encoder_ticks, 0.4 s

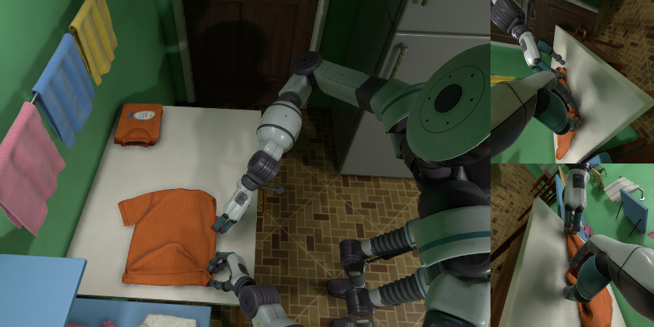R joints 88 54 -85 125 -153 42 -160, 638 -67 807, 42 -1 -91, 43 88 19, 47, tips 21 24 153, 30 92 155, 6 92 154. L joints 93 62 -92 123 34 -25 -20, 655 130 808, 70 -2 -71, 2 100 0, 21, tips 22 -37 153, 30 -79 155, 6 -79 154. Torso joints 416. Base. Camera 559 520 1963, 1 -59 -81, -100 -4 1
3045,2667,1081,3471,302,2522,232,47,21,24,153,30,92,155,6,92,154,3101,2756,1003,3451,2429,1761,1821,21,22,-37,153,30,-79,155,6,-79,154,416,0,0,2048

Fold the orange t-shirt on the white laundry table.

3044,2667,1081,3468,301,2519,231,48,21,24,153,30,92,155,6,93,154,3103,2754,1002,3445,2433,1763,1818,21,22,-37,153,30,-79,155,6,-79,154,415,0,0,2048
